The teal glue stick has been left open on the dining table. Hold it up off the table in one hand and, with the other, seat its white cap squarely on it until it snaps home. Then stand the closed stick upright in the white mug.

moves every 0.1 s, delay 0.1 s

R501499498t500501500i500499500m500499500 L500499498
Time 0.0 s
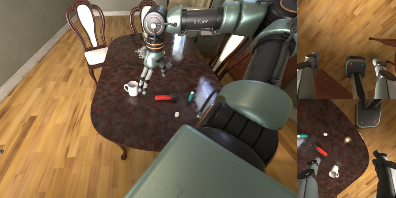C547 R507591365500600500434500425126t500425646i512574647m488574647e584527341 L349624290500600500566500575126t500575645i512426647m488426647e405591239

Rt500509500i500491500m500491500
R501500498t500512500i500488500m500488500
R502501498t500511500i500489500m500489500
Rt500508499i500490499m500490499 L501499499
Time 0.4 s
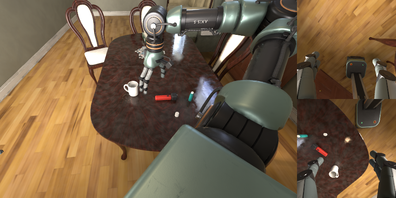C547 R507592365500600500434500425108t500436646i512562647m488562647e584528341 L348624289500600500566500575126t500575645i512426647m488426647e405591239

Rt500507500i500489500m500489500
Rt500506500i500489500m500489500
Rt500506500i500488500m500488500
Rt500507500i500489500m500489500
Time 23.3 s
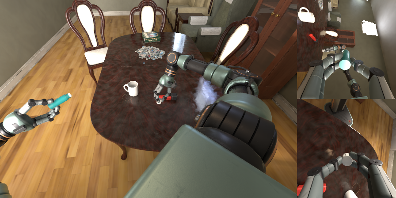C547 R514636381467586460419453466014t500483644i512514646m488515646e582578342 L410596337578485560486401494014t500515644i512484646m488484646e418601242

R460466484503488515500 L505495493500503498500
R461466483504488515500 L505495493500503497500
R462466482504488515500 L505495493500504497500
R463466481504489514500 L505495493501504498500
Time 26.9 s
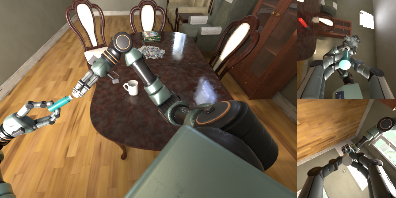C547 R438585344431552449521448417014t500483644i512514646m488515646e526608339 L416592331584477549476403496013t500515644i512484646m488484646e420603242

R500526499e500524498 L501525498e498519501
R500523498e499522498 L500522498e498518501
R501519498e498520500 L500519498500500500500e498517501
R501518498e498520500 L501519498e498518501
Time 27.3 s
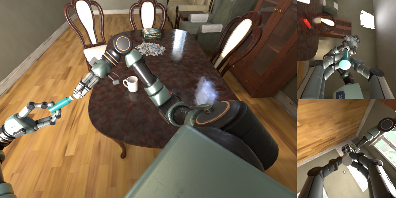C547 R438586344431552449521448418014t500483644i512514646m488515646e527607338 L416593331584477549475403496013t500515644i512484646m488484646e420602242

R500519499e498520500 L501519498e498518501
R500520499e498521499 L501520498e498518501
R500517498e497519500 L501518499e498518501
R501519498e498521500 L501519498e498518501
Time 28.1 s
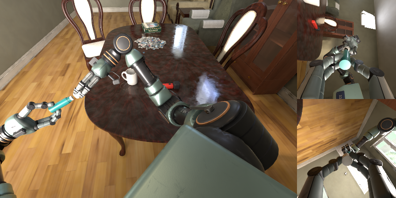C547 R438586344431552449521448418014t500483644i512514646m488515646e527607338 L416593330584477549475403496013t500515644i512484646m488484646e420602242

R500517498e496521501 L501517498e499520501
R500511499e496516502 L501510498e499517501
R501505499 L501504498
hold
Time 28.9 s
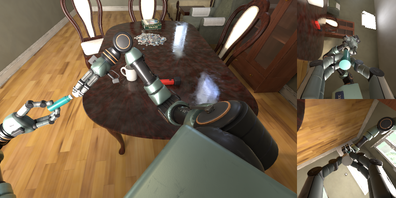C547 R438584344431552449521448417014t500483644i512514646m488515646e526607339 L416591330584477549475403496013t500515644i512484646m488484646e420603242

R498500498
R497499497499499501500
R497499496
R496499496499499501500
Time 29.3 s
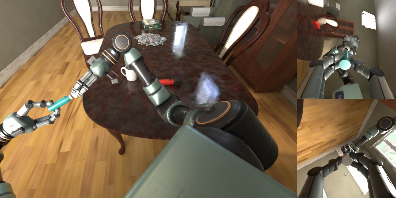C547 R437585343432551448523447418014t500483644i512514646m488515646e525608338 L416591330584477549475403496013t500515644i512484646m488484646e420603242

R495499496
R495500495
R496500496
R497500497
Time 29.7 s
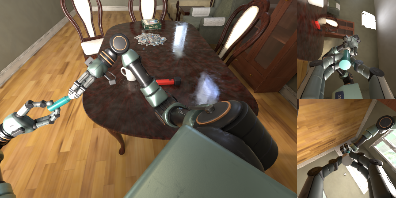C547 R435585342432550447523447419014t500483644i512514646m488515646e522608337 L416591330584477549475403496013t500515644i512484646m488484646e420603242

R498500497
R499500497
R499501498
R500501499
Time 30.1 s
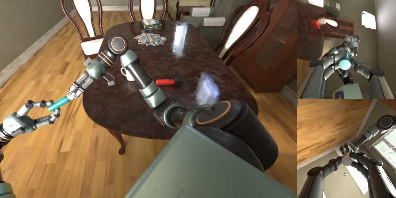C547 R434585341432550447523447419014t500483644i512514646m488515646e521609336 L416591330584477549475403496013t500515644i512484646m488484646e420603242

R500501499499500501500
R500501499498500503500
R500501498497500505500
R500501498497500507500
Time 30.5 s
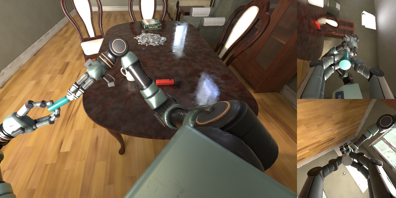C547 R434586341430546446526445420014t500483644i512514646m488515646e523610336 L416591330584477549475403496013t500515644i512484646m488484646e420603242

R499501498496500508500
R499501498497500506500
R500501499498500504500
hold
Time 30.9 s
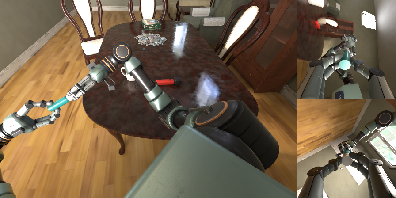C547 R433587341426538444530445422014t500483644i512514646m488515646e527612334 L416591330584477549475403496013t500515644i512484646m488484646e420603242

hold
hold
R498499497
R495500495
R493501494
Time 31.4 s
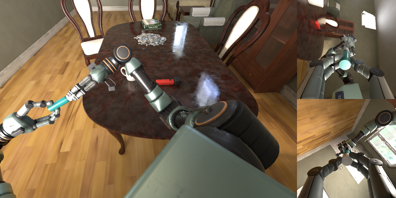C547 R433587341426537444531444423014t500483644i512514646m488515646e527612334 L416591330584477549475403496013t500515644i512484646m488484646e420603242

R491502493 Lt500479490i500520491
R489502491 L503498500
R488502491i500483493m500480491
R489502492
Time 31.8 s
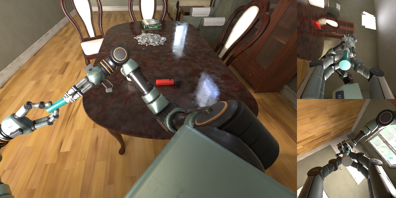C547 R430588339426537444531444423013t500483645i512512645m488515645e522614331 L415592330584477549475403497013t500515644i512484646m488486645e419603242

R493501494i500487495m500479491
Li500522491m500515494
R499500498
R505499501
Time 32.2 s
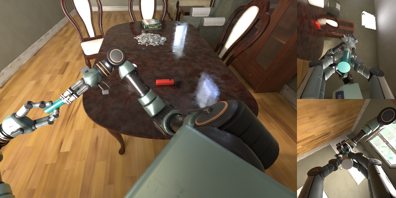C547 R428588338426537444531444423013t500483644i512511645m488515646e521614330 L415592330584477549475403496013t500515644i512483646m488487645e420603242

R509497503
R512496505
R512496505
R509496504
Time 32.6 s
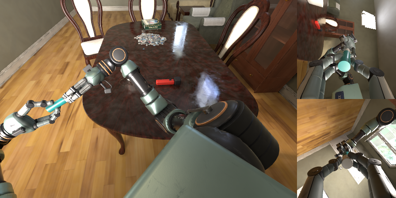C547 R431588339426537444531444423013t500483645i512511646m488516646e525613333 L417591331584477548475403496013t500515645i512483646m488487645e420603243

R506497503
hold
hold
hold
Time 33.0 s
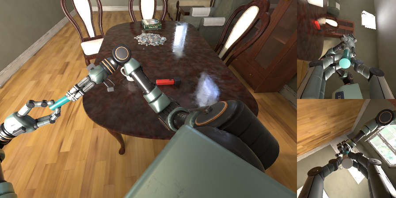C547 R432587340426537444531444423013t500483645i512511646m488516646e526613333 L417591331584477548475403496013t500515645i512483646m488487645e420603243

Rt500512495i500493497m500488495
Rt500501500i500499500m500499500
Rt500499500i500502500m500501500
Rt500498500i500503500m500502500
Rt500497499i500504499m500503499
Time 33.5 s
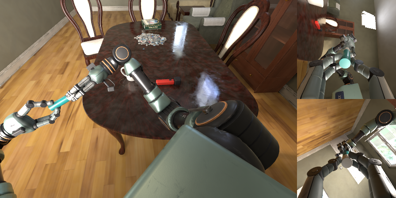C547 R433587341426537444531444423018t500480645i512514646m488518647e527613334 L416591331584477549475403496013t500515645i512483646m488487645e420603242

Rt500495500i500509500m500505500
Rt500494500i500509500m500505500
Rt500497501i500507501
hold
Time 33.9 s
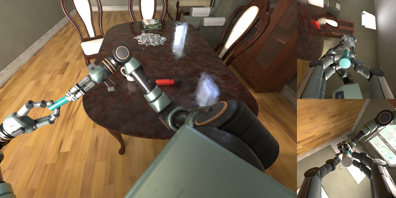C547 R433587341426537444531444423030t500475645i512522646m488523647e527612334 L416591330584477549475403496013t500515645i512483646m488487645e420603242

hold
R501499498499501501500
R501499498499502503500 Li500523489m500514494
R502500499499504506500
R503500499498507509500
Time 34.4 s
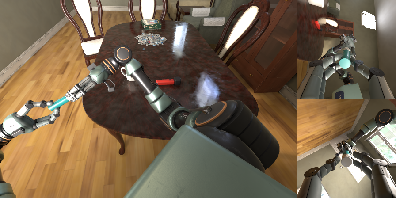C547 R433587341424534445531445423031t500475646i512523647m488524647e530614333 L416591330584477549475403496013t500515645i512483646m488487645e420603242

R503500498496509511500
R503500498496510513500
R503500499496510513500
R502500498496510513500
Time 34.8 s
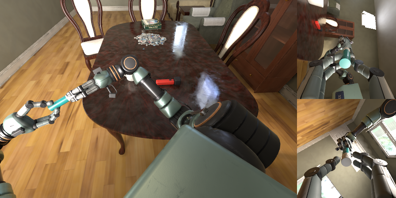C547 R434587341412517455530446421031t500475646i512523647m488524647e544617329 L416591331584477549475403496013t500515645i512483646m488487645e420603242

R502500498496510513500
R502500498496510512500
R502500499497508510500t500506500i500495500m500495500
R502500499498505507500
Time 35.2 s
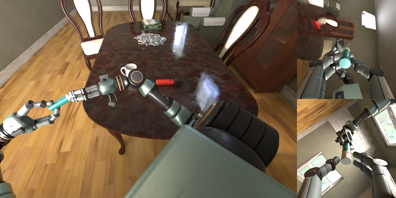C547 R434587341406501467528446420031t500475646i512523647m488524647e551620323 L416591331584477549475403496013t500515645i512483646m488487645e420603242

R501500499499503504500t500506500i500495500m500495500
Rt500506500i500495500m500495500
Rt500503500i500495500m500495500
Rt500500499i500495500m500499500
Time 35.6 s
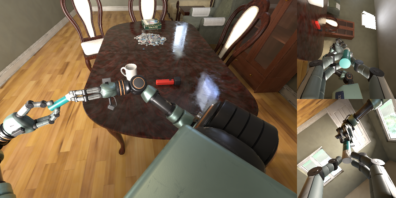C547 R434587341404494472527447420019t500482646i512518647m488518647e554621320 L416591331584477549475403496013t500515645i512483646m488487645e420603243

Rt500505498i500498499m500498499
Rt500510496i500496498m500495498
Rt500513496i500495498m500493498
Rt500509497m500494498 Lt500489496i500512496m500507498
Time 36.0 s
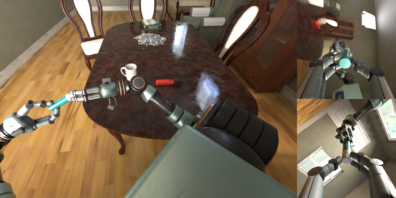C547 R434587341404494472527447420018t500482646i512516647m488518647e554621320 L416591331584477549475403496013t500515645i512483646m488487645e420603243

Lt500499500i500501500m500501500
Ri500494498 Lt500501500i500499500m500499500
Lt500502500i500498500m500497500
Lt500503499i500497499m500496499
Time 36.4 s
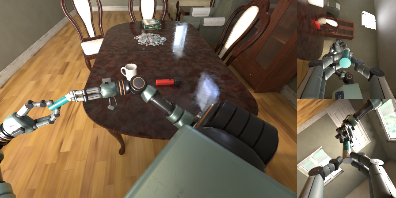C547 R434587341404494471527447420017t500483645i512517647m488518647e554621320 L416591331584477549475403496016t500517645i512481647m488486646e420603243

Lt500506499i500495499m500492500
Lt500506500i500494500m500492501
Li500497500
Li500500501m500497501
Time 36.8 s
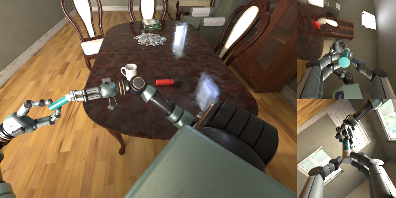C547 R434587341404494471527447420017t500483645i512516647m488518647e554621320 L416591331584477549475403496027t500522645i512477646m488480646e420603243

Rm500493497 Li500501500
R501498498t500508497m500492497 L500499498t500510500i500492500m500491500
R502498499i500493497 L499499498t500515501i500486500m500485500
R505497502t500509497 L495501495t500513500
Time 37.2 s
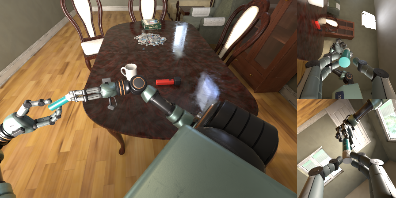C547 R434587341404494472527447420017t500483645i512516647m488518646e554621320 L416591331584477549475403496033t500526645i512475647m488475647e420603242

R509496506500500499500 L489503491
R513494512500501495500 L484504489499499501500t500503500
R515493518501501490500 L481504487498498502500
R515493525502502487500 L483504488497496504500
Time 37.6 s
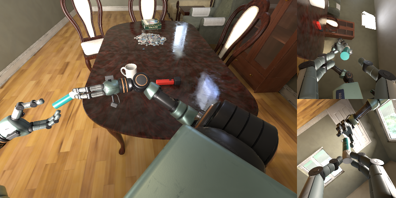C547 R438586344404497472525446420016t500483645i512516646m488518646e560616325 L411593328584478549476403497059t500538645i512463647m488463647e417602241

R514494530502503484500 L488503490495494507500
R514494534502505483500 L491502492493493509500
R514494538502507483500 L492500493492492510500
R513496542502508484500 L493500493491492510500
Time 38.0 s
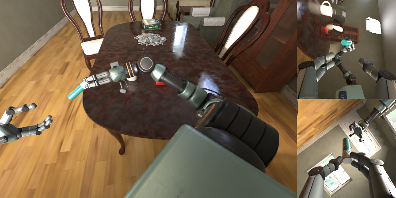C547 R444584357405520476509444418016t500483645i512516646m488518646e567601338 L405595324581490557485401503060t500539646i512462647m488462646e415605236

R513498546502510484500 L493501493491491511500
R512499547502511485500 L493501494492491511500
R513500550501511485500t500510496i500493498m500491497 L493500493492491510500
R513501550500511486500t500511496 L493501493492492510500
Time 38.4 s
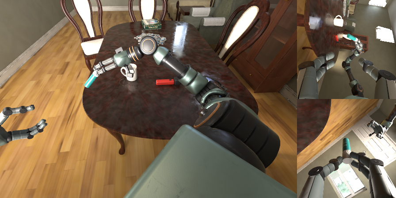C547 R450584378410542490484447417016t500483645i512516646m488518646e563594345 L402596322573510567500401515060t500539646i512462647m488462646e416610231

R513502549500512486500 L493501493492492511500
R514501548500513486500 L494501494491492511500
R515501546501513486500 L494501494491492510500
R514500543501512485500 L494500494492492510500
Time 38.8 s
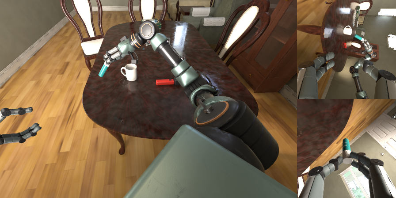C547 R456586400420560504460452422016t500484645i512516646m488518646e551592350 L398598320561530573513405528060t500539646i512462647m488462646e417612229

R514500541502512485500 L494500494493492510500
R514500539502512485500 L495500495494493508500
R514500537502512485500 L497500496495495506500
R512501534502512485500 L498500497497497504500
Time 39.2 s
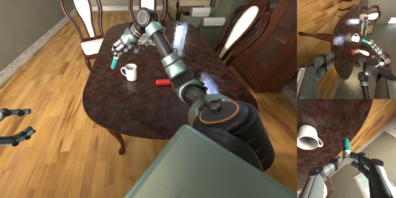C547 R464587421439577519435465432016t500484645i512516646m488518646e534584355 L395599318546547575523412541060t500539646i512462647m488462646e419613229

R511504533501513485500
R510507530500513485500
R509509527499512486500
R508512523499511486500
